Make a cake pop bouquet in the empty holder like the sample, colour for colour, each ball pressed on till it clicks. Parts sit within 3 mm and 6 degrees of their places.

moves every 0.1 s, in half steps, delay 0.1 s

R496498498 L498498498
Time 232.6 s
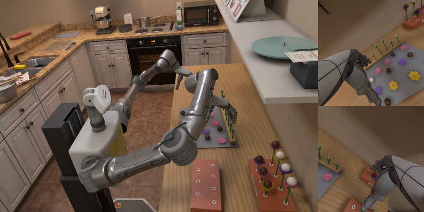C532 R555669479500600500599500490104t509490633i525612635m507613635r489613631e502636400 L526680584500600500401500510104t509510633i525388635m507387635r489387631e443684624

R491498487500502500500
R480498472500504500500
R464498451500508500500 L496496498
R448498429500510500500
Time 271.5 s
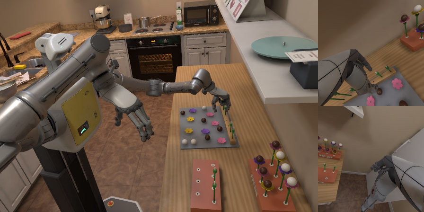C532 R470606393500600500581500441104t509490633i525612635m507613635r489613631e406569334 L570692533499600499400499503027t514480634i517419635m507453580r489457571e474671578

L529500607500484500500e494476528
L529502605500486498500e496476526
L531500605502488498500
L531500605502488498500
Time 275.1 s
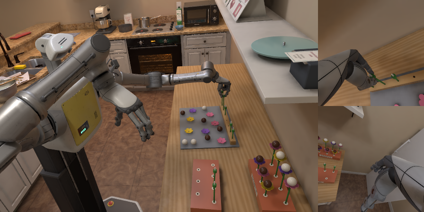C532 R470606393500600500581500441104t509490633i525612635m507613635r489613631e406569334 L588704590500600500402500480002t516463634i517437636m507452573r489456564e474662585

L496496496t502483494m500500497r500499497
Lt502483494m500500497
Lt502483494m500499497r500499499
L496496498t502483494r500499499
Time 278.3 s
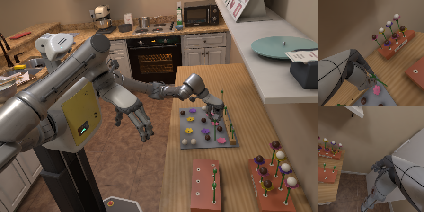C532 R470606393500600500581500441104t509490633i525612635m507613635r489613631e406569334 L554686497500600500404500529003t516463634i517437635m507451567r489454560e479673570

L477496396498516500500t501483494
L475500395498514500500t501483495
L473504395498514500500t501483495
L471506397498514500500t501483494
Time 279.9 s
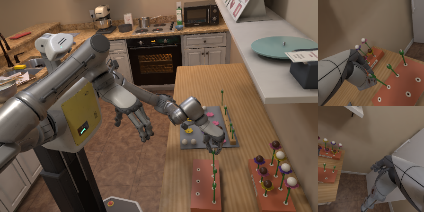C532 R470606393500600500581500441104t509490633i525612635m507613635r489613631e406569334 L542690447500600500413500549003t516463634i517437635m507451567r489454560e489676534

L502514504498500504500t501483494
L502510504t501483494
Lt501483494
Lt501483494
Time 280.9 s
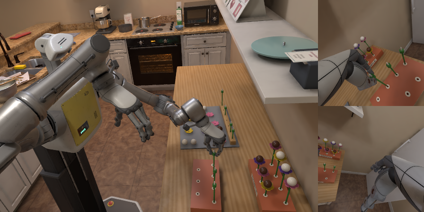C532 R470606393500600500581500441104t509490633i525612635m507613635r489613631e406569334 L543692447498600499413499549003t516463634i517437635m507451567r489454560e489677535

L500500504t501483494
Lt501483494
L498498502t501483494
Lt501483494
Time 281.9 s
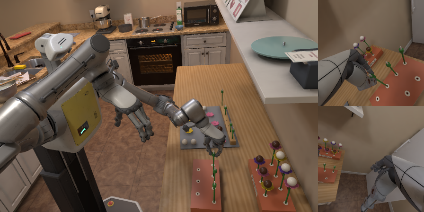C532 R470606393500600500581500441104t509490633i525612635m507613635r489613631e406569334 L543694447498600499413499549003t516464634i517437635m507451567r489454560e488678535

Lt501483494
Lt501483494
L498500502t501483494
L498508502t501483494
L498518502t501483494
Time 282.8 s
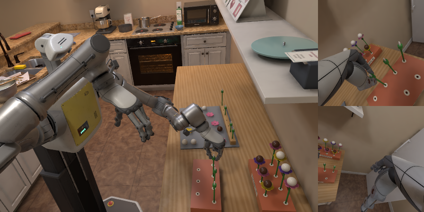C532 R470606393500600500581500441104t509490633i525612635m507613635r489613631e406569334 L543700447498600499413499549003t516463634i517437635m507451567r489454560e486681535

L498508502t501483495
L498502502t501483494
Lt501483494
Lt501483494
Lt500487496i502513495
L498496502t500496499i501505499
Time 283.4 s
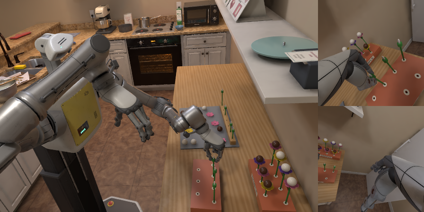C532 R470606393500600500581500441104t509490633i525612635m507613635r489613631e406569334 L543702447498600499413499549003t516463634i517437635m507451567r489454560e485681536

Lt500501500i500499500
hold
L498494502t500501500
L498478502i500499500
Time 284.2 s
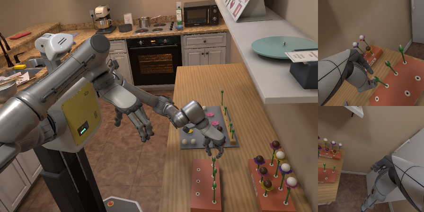C532 R470606393500600500581500441104t509490633i525612635m507613635r489613631e406569334 L543693448498600498413499549015t515471634i516428635m507452570r489455563e488678535

L513472553500492500500t499509500i500491500m499500505r500501506
L521484576500490500500m500499504r500501505e499490552
L526492591500488500500m500500502r500501504e494490564
L527496601500488500500t500501500m500501504
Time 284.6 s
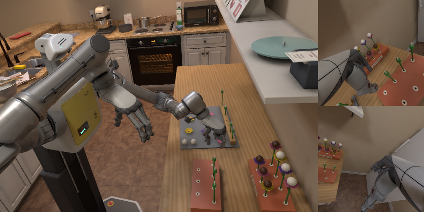C532 R470606393500600500581500441104t509490633i525612635m507613635r489613631e406569334 L547689462498600498409499542028t514480634i516419635m507452577r489456570e488676546

L529500603500488500500
L529502605502486500500
L529502607502486500500m500500501
L529500607502484500500
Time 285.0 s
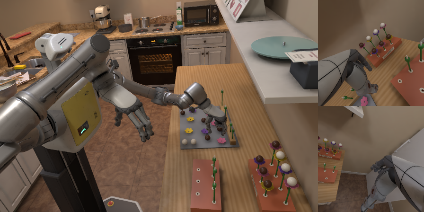C532 R470606393500600500581500441104t509490633i525612635m507613635r489613631e406569334 L553689482498600498406499534028t514480634i516419635m507453579r489456571e484675557

L531502607502484500500
L531502607502484498500
L529502605500484498500
L529500605500482500500
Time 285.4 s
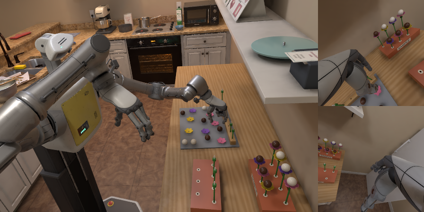C532 R470606393500600500581500441104t509490633i525612635m507613635r489613631e406569334 L560690508499600498402499522028t514480634i516419635m507453580r489456571e477673573

L529500605502482500500
L529502605502482498500
L529502605502482498500
L529502605502484498500
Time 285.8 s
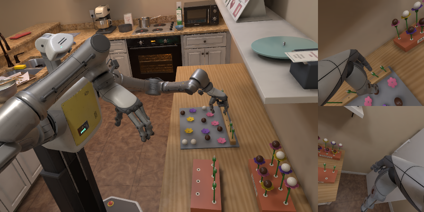C532 R470606393500600500581500441104t509490633i525612635m507613635r489613631e406569334 L567691531499600499400499508028t514480634i516419635m507453580r489456571e473670581

L529500605502484498500
L529500603502482498500e492478527
L529500603500482500500
L529500605500484500500
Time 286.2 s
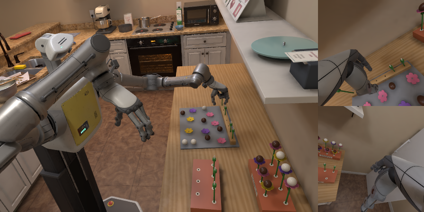C532 R470606393500600500581500441104t509490633i525612635m507613635r489613631e406569334 L573691554499600499400499496028t514480634i516419635m507453580r489456571e470665588

L529500605502486498500
L527500605502486498500
L529500605502486498500
L529500603502486498500
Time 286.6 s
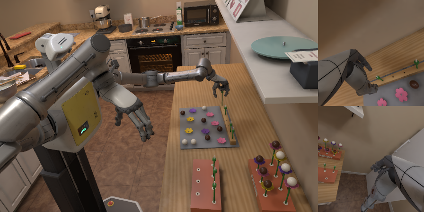C532 R470606393500600500581500441104t509490633i525612635m507613635r489613631e406569334 L580692578499600499401499485028t514480634i516419635m507453580r489456571e470661591

L529500601502488498500
L528498599502488498500
L524498592502490498500
L520498572502492498500
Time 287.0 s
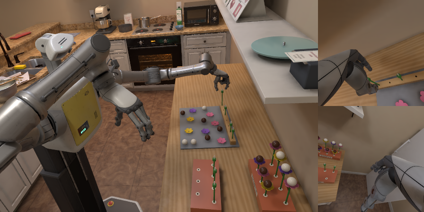C532 R470606393500600500581500441104t509490633i525612635m507613635r489613631e406569334 L585693597499600499403499478028t514480634i516419635m507453580r489456571e473657591

L512498545
L504496520
L499496506
hold
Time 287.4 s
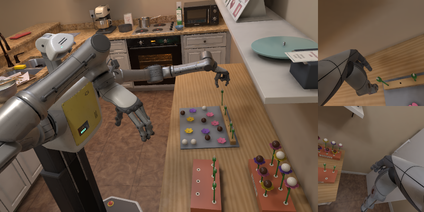C532 R470606393500600500581500441104t509490633i525612635m507613635r489613631e406569334 L588693606500600500403500475028t514480634i516419635m507453580r489456571e476653589

hold
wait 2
L496496496
L497496494
hold
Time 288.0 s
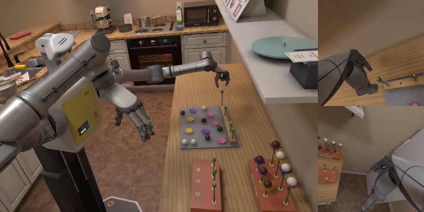C532 R470606393500600500581500441104t509490633i525612635m507613635r489613631e406569334 L588693606500600500403500475028t514480634i516419635m507453580r489456571e476653589

hold
hold
L498510498t501497500i500503500
L498526496t501496500i500504500
L498534496t501496500i500504500
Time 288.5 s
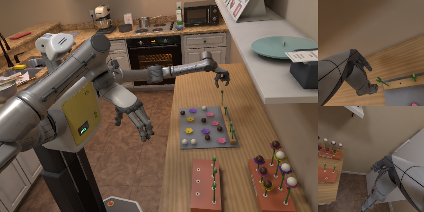C532 R470606393500600500581500441104t509490633i525612635m507613635r489613631e406569334 L588695605500600500403500475026t514479634i516420635m507453580r489456571e476654588

L498534498t501496500i500504500
L496530498i500504500
L496524498t501497500i500504500
L496514498t501497500i500504500
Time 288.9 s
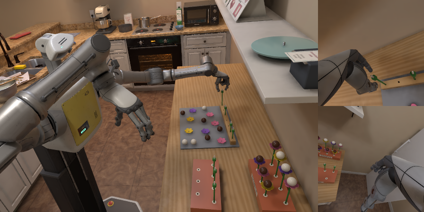C532 R470606393500600500581500441104t509490633i525612635m507613635r489613631e406569334 L588702605500600500403500475019t515474634i517425635m507453580r489456571e476657586

Lt501497500i500504500
Lt501497500i500504500
Lt501497500i500505500
Lt501497500i500505500
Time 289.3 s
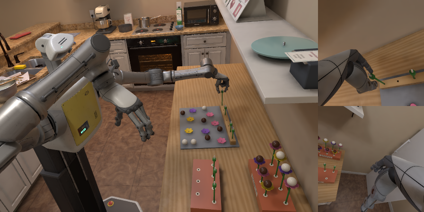C532 R470606393500600500581500441104t509490633i525612635m507613635r489613631e406569334 L588704605500600500403500475013t515471634i517429635m507453580r489456571e476658586

Lt501497500i500505500
Lt500497500i500505500
Lt500497500i500505500
Lt500497500i500505500
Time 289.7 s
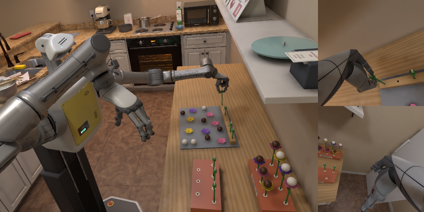C532 R470606393500600500581500441104t509490633i525612635m507613635r489613631e406569334 L588704605500600500403500475007t516467634i517436636m507453580r489456571e476658586

Lt500499500i500502500
Lt500495499i501506498m500500499r500500499
Lt501488496i502512495m500500497r500500497
Lt502483494i503516493m500500496
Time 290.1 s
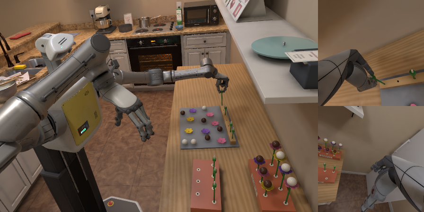C532 R470606393500600500581500441104t509490633i525612635m507613635r489613631e406569334 L588704605500600500403500475005t516467634i517438636m507453580r489456571e476658586

Lt502483495r500500497
L496494500t502483495i503515494m500500497r500500497
L496480500t501484495m500500497r500500497
L496466500t501484495m500500497r500500497
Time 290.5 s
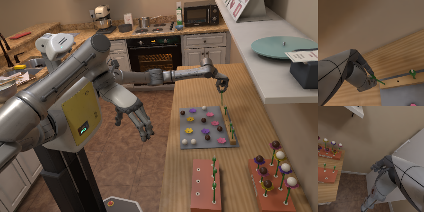C532 R470606393500600500581500441104t509490633i525612635m507613635r489613631e406569334 L588703605500600500403500475003t516465634i518439635m507453576r489456567e476658586

L496456498t502484495m500500497r500499497
L496454496t502484495m500500497r500499497
L493458485t502484495m500500497r500499497
L488464471500502500500t502484495m500500497
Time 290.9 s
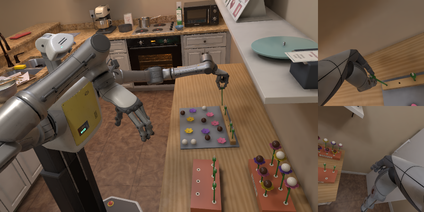C532 R470606393500600500581500441104t509490633i525612635m507613635r489613631e406569334 L588694605500600500403500475003t516465634i518439635m507453571r489455563e476654589

L480472450500506500500t502484495m500499497r500499498e487502511
L474478431500508500500e483508511
L469484415500510500500e483516507
L468488407500512500500
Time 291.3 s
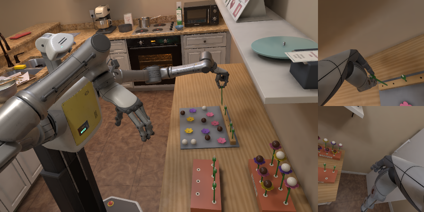C532 R470606393500600500581500441104t509490633i525612635m507613635r489613631e406569334 L584689593500600501402500480004t516465634i518439635m507452568r489454560e472656592

L467492399498514502500
L465492395498514502500
L463494392498516500500
L463494390498516500500
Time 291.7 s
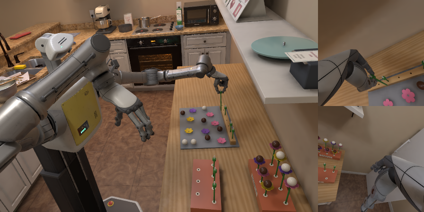C532 R470606393500600500581500441104t509490633i525612635m507613635r489613631e406569334 L578688571500600501401501489004t516465634i518439635m507452568r489454560e469661591

L463494390500516502500
L463492392500518502500
L463492392498518502500
L463494390498518502500
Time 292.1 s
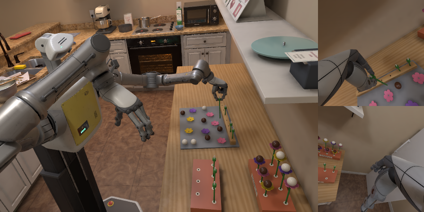C532 R470606393500600500581500441104t509490633i525612635m507613635r489613631e406569334 L571687548500600501400500502004t516465634i518439635m507452568r489454560e471665587

L463492392500518500500
L463492390500518500500
L463492392498518502500
L463494394498518502500e526508460
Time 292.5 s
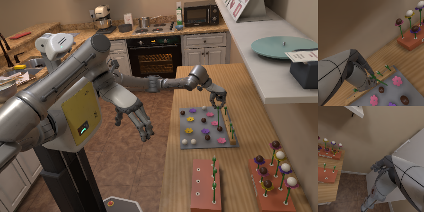C532 R470606393500600500581500441104t509490633i525612635m507613635r489613631e406569334 L564686525501600501401500515004t516465634i518439635m507452568r489454560e475669579

L463494392500518500500
L465496395500516500500
L463498392498516500500
L463500394498516500500
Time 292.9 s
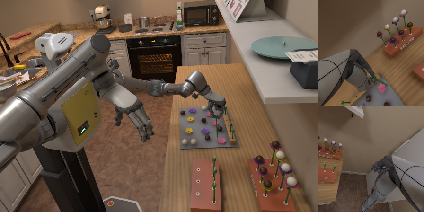C532 R470606393500600500581500441104t509490633i525612635m507613635r489613631e406569334 L557685502500600501404500527004t516465634i518439635m507452568r489454560e480671569

L463504394498514502500
L465508397500512502500
L467510401500512500500
L468512409500510500500t504483495i501515495r500499500
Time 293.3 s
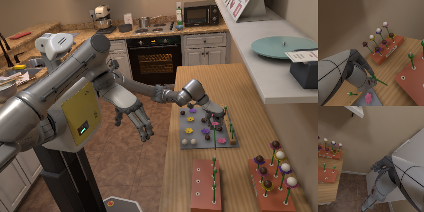C532 R470606393500600500581500441104t509490633i525612635m507613635r489613631e406569334 L550687479500600501407500536004t516465634i518439635m507452568r489454560e485675555

L474510427498508500500
L480508450498506500500
L488502477
L496500496t504485495i503517493
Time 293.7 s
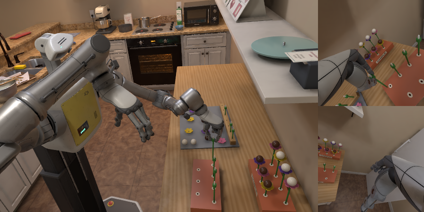C532 R470606393500600500581500441104t509490633i525612635m507613635r489613631e406569334 L545689465500600500409500541003t516464633i517438636m507452568r489453560e487676547

hold
hold
L498498502
hold
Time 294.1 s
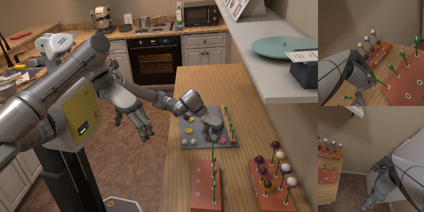C532 R470606393500600500581500441104t509490633i525612635m507613635r489613631e406569334 L545689464500600500409500541003t516464634i517438635m507452568r489453560e486677547

L498498504
hold
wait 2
L500504502
L502512502498500502500
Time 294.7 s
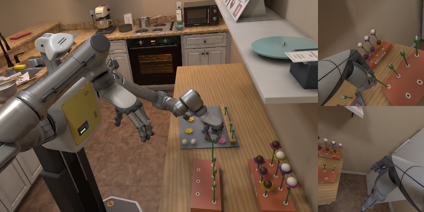C532 R470606393500600500581500441104t509490633i525612635m507613635r489613631e406569334 L545689465500600500409500541003t516464634i517438635m507452568r489453560e486677548

L502514500
L502512500498500502500
L500506500498500500500
hold
